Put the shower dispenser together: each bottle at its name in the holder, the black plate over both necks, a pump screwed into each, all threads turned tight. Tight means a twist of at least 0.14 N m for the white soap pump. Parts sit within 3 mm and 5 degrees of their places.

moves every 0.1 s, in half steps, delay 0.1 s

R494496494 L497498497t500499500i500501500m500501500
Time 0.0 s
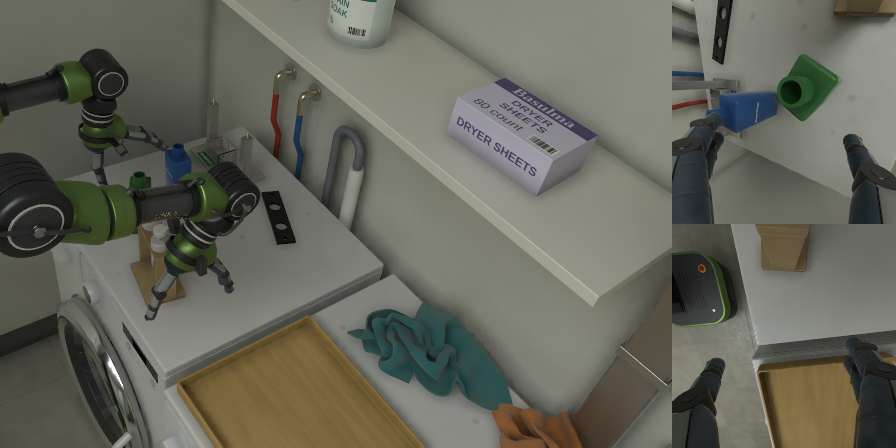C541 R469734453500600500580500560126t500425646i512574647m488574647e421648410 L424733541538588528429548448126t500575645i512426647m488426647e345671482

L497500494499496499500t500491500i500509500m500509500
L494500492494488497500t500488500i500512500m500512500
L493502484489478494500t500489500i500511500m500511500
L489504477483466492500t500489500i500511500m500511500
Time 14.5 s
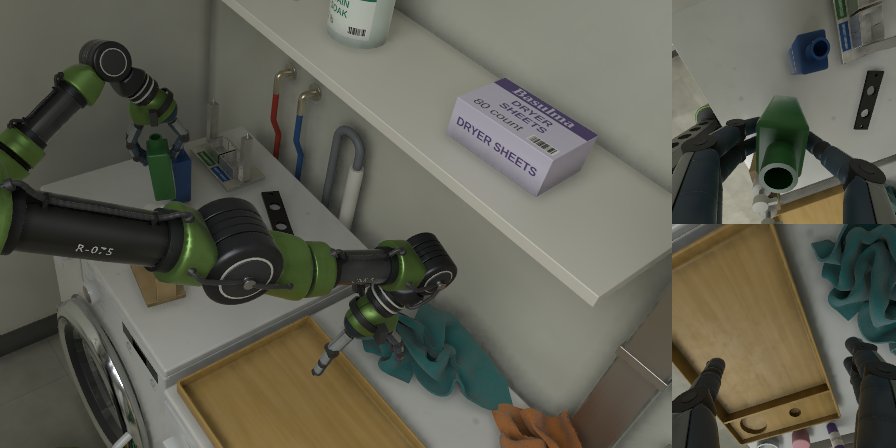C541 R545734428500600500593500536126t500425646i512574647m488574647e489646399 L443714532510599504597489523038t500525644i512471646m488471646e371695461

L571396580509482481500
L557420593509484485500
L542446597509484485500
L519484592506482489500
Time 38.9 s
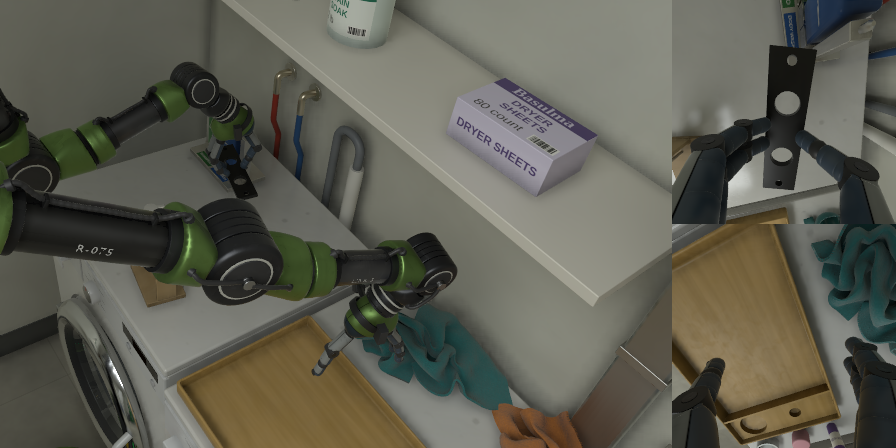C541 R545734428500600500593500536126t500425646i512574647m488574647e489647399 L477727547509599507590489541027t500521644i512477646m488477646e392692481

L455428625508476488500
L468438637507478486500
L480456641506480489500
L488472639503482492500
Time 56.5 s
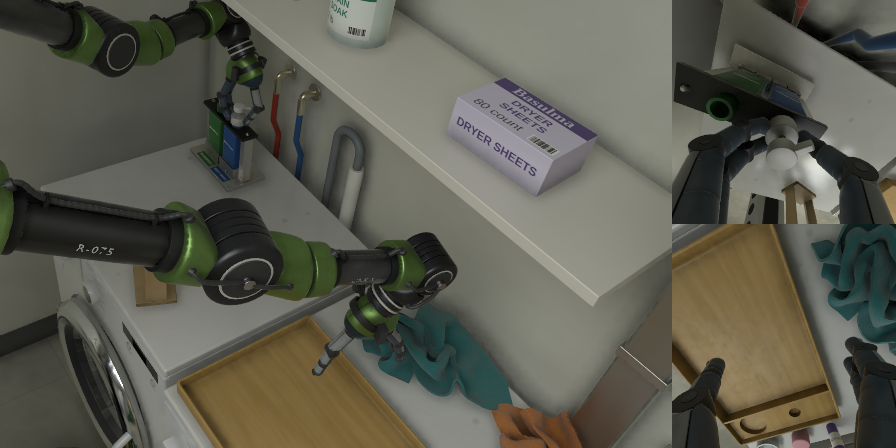C541 R545734428500600500593500536126t500425646i512574647m488574647e488647399 L477725586496599489582497443028t500522645i512476646m488479647e417655531

L496498495500498500500t500503500i500496500m500497500
L497500497505466502500t500504500i500495500m500496500
L499500498511434504500t500507500m500493500
L499500498513406505500t500505500i500498500
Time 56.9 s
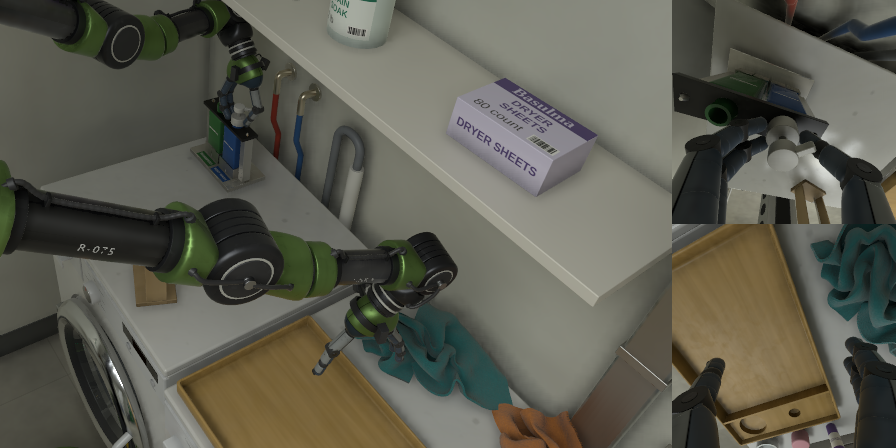C541 R545734428500600500593500536126t500425646i512574647m488574647e488647399 L477725586495599489581497442034t500525645i512473646m488476647e417654531

L500496496512394503500m500496500
L498496496513388501500
L498496496513386501500
L498496496513386499500
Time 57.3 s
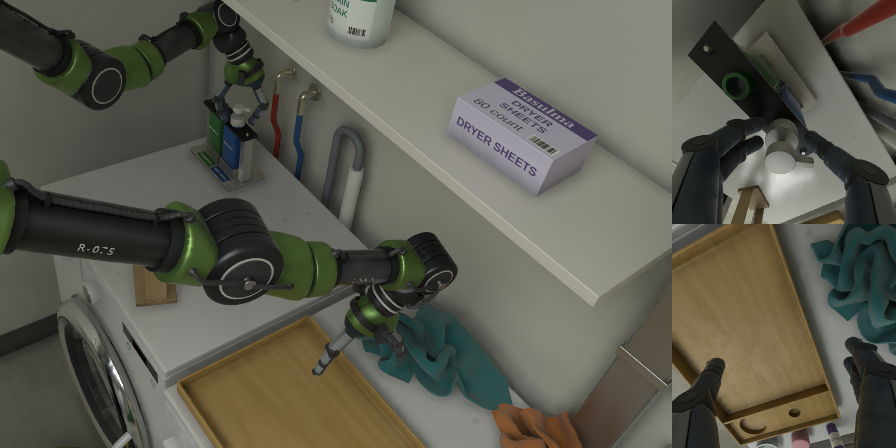C541 R545734428500600500593500536126t500425646i512574647m488574647e488647399 L477725586497600493600503497043t500530645i512471646m488470647e411670519

L498496496512390497500t500498500i500502500m500503500
L500498496509418496500t500496500i500505500m500505500
Lm500505500
L500498496503520501500t500496500i500505500m500505500
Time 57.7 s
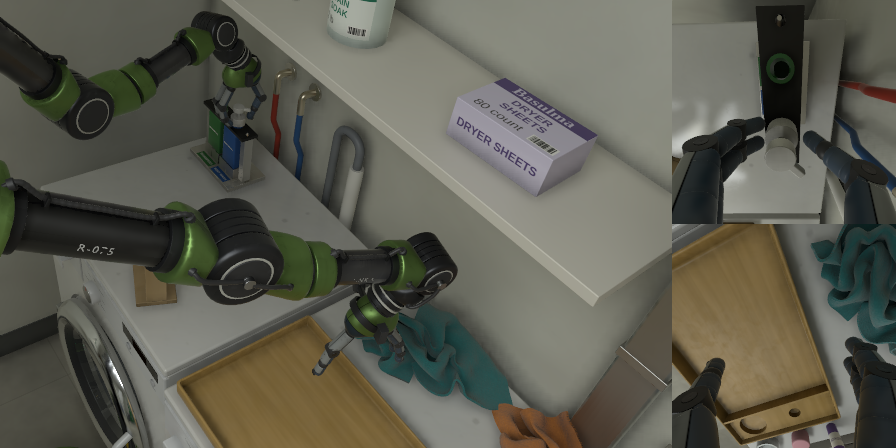C541 R545734428500600500593500536126t500425646i512574647m488574647e488647399 L476725586501600499582500557040t500529645i512472646m488472647e408678509

L498500496501580502500t500496500i500505500m500505500
L497498497501620502500t500496500m500505500
L499498498500638500500t500496500i500505500m500505500
L499496498499642498500t500499500i500501500m500501500
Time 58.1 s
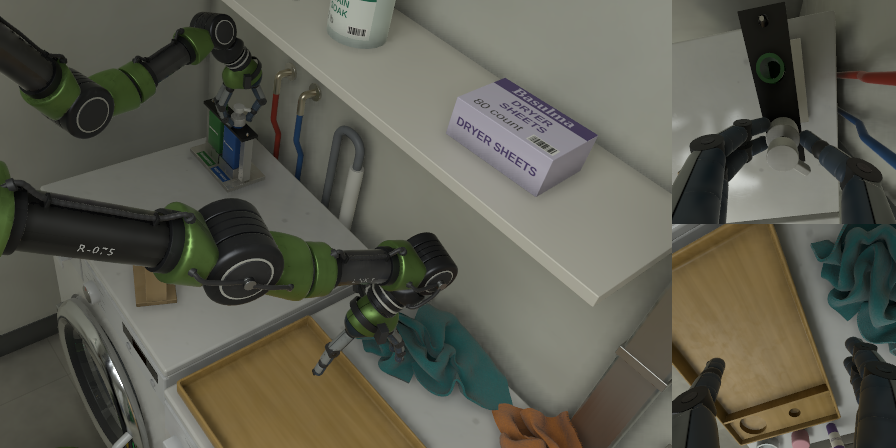C541 R545734428500600500593500536126t500425646i512574647m488574647e488647399 L476726586499600500595501530030t500524645i512477647m488478647e408677511

L501496497499644498500t500496499i500504499m500503499
L500496496498644496500t500492497i500506498m500506498
L500496496499640498500
L499494494497604499500t500497499i500502499m500502499
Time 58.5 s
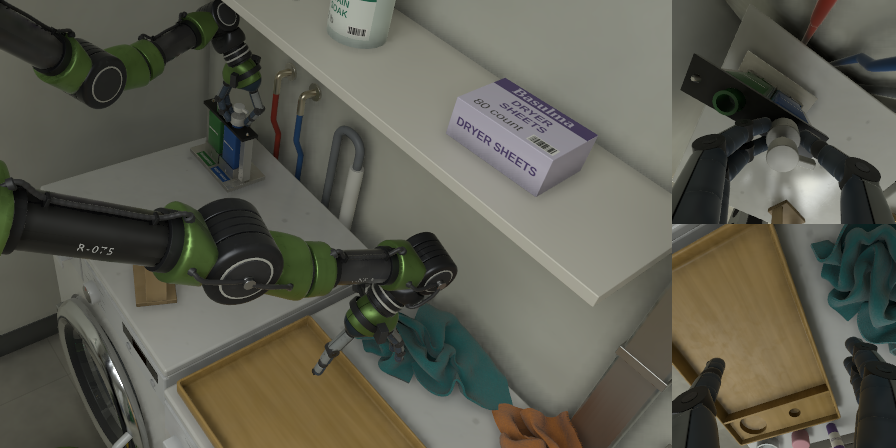C541 R545734428500600500593500536126t500425646i512574647m488574647e488647399 L476726586499600501586501449027t500523645i512478646m488479647e413666522

L499494494497556499500t500502501i500499501m500499501
L500494496497484499500t500503501i500497501m500498501
L498496496500424500500t500504500i500496500m500496500
L497496497500382500500t500505500i500495500m500496500
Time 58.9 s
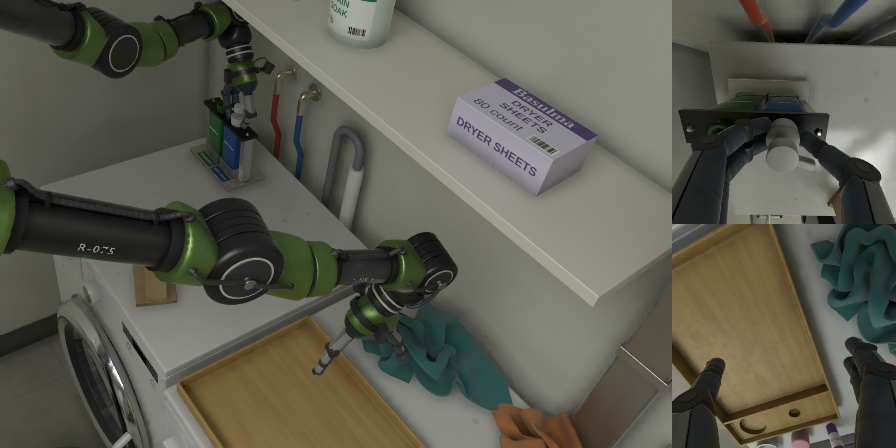C541 R545734428500600500593500536126t500425646i512574647m488574647e488647399 L477726586500600500559500419030t500524645i512477647m488478647e417657529

L496496495500364500500t500505500i500495500m500494499
L498496496499360498500t500503501
L500498496499358498500i500498500m500497500
L501498497501358497500m500499500
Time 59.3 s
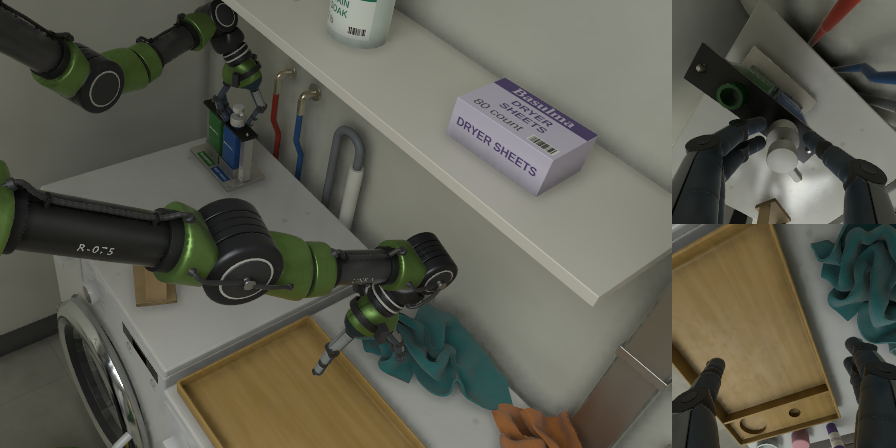C541 R545734428500600500593500536126t500425646i512574647m488574647e488647399 L476725586499600500598501480040t500530645i512472647m488472647e410671518

L501498497502362499500t500497500i500503500m500502500
L499496498502396499500t500494500i500506500m500505500
L499496498502444499500t500494500m500505500
L499498498502516499500t500494500i500506500m500505500
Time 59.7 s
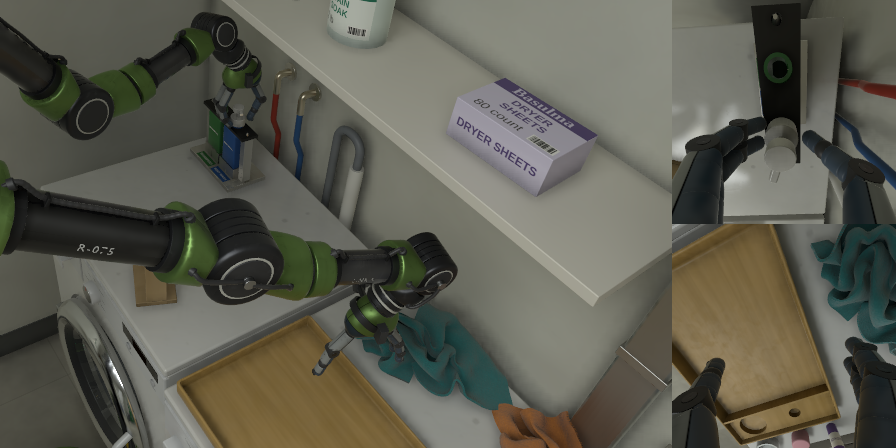C541 R545734428500600500593500536126t500425646i512574647m488574647e488647399 L477725586500600499583500556038t500528646i512474647m488473647e408678509

L498500495503578501500t500494500i500506500m500505500
L498500496503620501500t500494500i500501500m500505500
L499498498502638499500t500498499i500502499m500501500
L499498498499642498500t500494498i500506498m500503499
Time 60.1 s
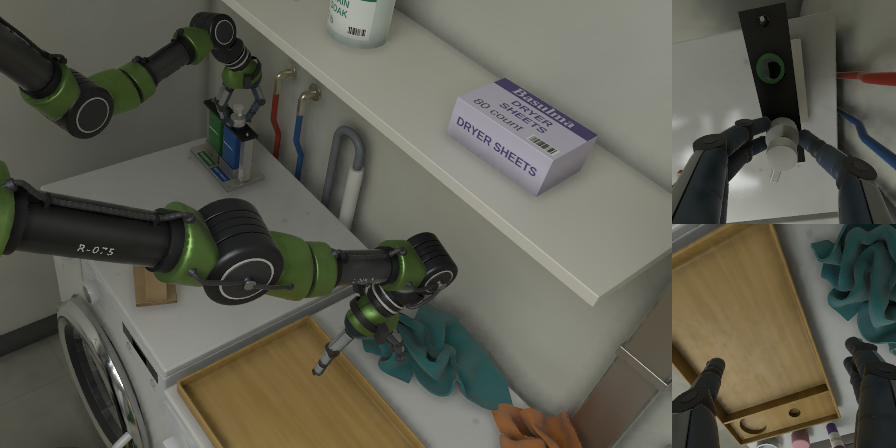C541 R545734428500600500593500536126t500425646i512574647m488574647e488647399 L476725586499600500595500530028t500523647i512478647m488478647e408677511

L498498496499644498500t500490496i500510497m500507498
L498498496499642498500t500488496i500511497m500509497
L500498496497640499500
L499496494497604499500
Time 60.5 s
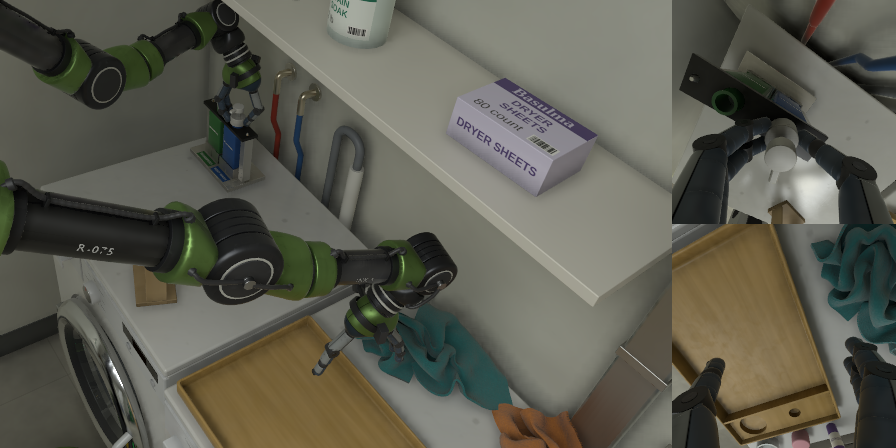C541 R545734428500600500593500536126t500425646i512574647m488574647e488647399 L477726586500600501586501449026t500521645i512478647m488478647e412667522

L498496495497560499500
L498496495
hold
hold
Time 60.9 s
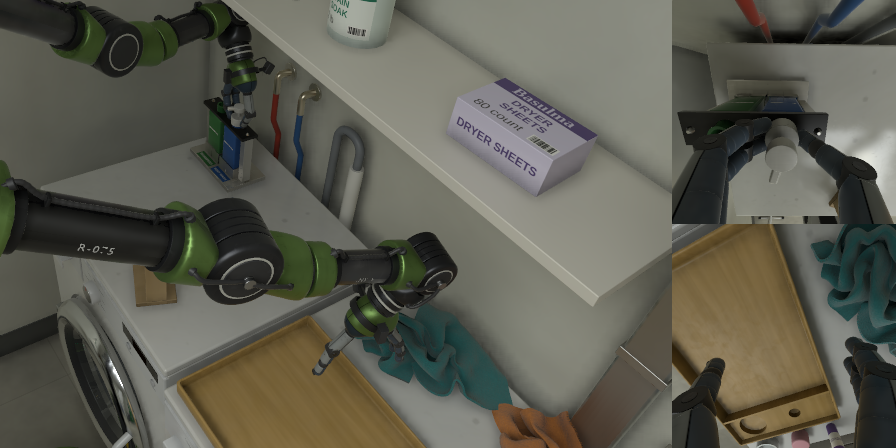C541 R545734428500600500593500536126t500425646i512574647m488574647e488647399 L477726586501600500554499416026t500521645i512478647m488478646e418656530

hold
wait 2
L496496495
hold
hold
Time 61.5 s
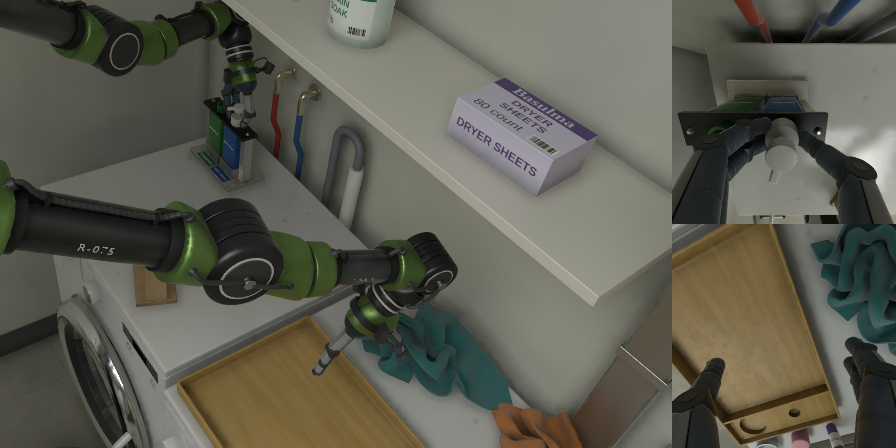C541 R545734428500600500593500536126t500425646i512574647m488574647e488647399 L477726586501600500554499416026t500521645i512478647m488478646e418656530

hold
Lt500493498i500506499m500505499
L498496495501492502500t500499500i500501500m500501500
L498496496501454502500t500501500i500499500m500499500
L499496498501408502500t500503500i500498500m500498500
L497496499500374500500t500503500i500496500m500496500
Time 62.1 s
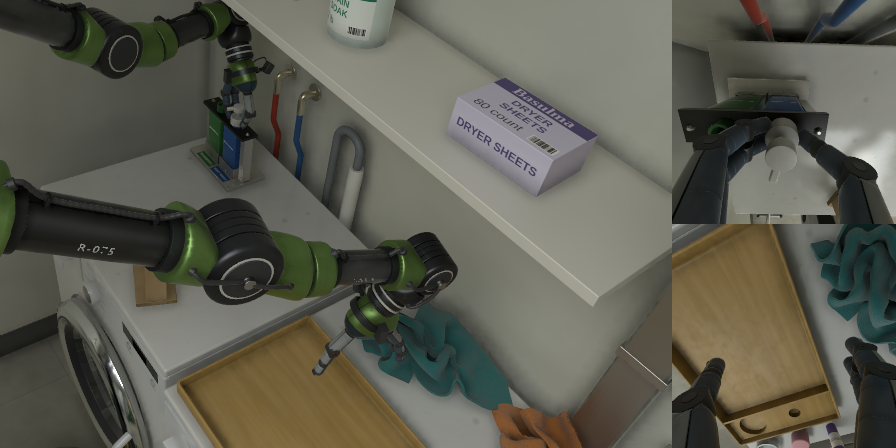C541 R545734428500600500593500536126t500425646i512574647m488574647e488647399 L476726586500600500560500420028t500523646i512478647m488477647e417658528

L497496497500362500500t500507500i500494500m500494500
L498496496501360497500
L500496496502360499500m500498500
L500498496502360499500t500501500
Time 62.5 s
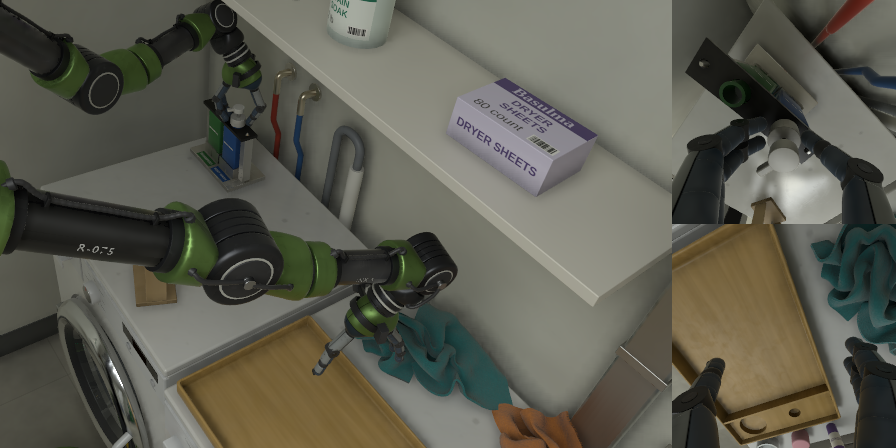C541 R545734428500600500593500536126t500425646i512574647m488574647e488647399 L476725586499600500599501484040t500529646i512473647m488472647e410672518

L501498497502366499500t500494500i500506500m500505500
L502498499504404498500
L499496498504456498500t500494500m500505500
L498498496503532501500t500494500i500507500m500505500
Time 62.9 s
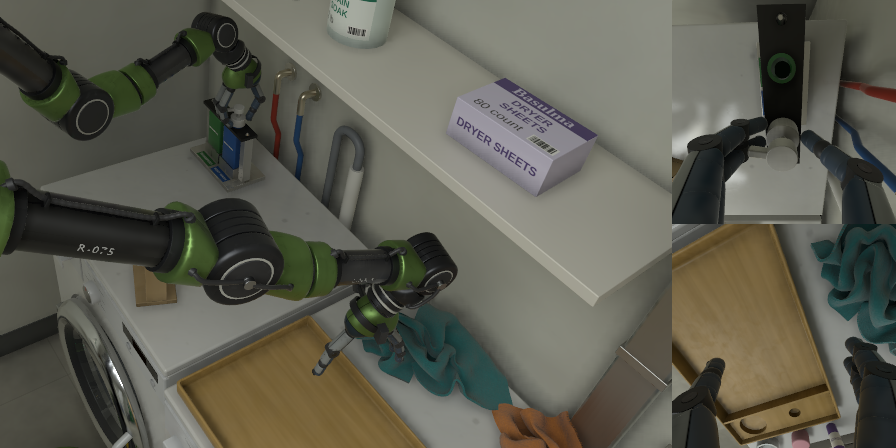C541 R545734428500600500593500536126t500425646i512574647m488574647e488647399 L476725586500600499582501557034t500526646i512475647m488474647e408678509

L496500495499592503500t500494500i500507500m500505500
L498500496499632503500t500499500i500502500m500506500
L499498498499646498500t500495498i500504498m500503499
L499500498499650498500t500490496i500507497m500505498
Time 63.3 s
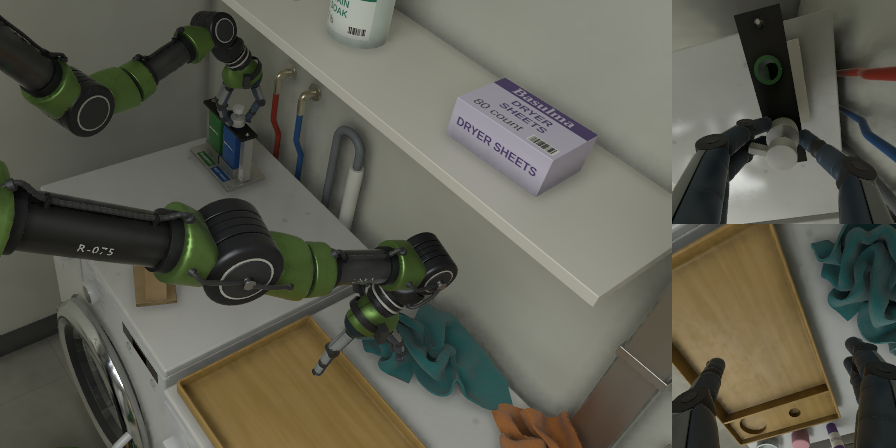C541 R545734428500600500593500536126t500425646i512574647m488574647e488647399 L476725586498600500597502525028t500523647i512479648m488478647e408676512

L498500496497650499500t500486495i500509496m500507497
L498498496497650499500i500509497
L498496495496640500500t500491497i500507498m500506498
L498496495496600500500t500498500i500502500m500502500
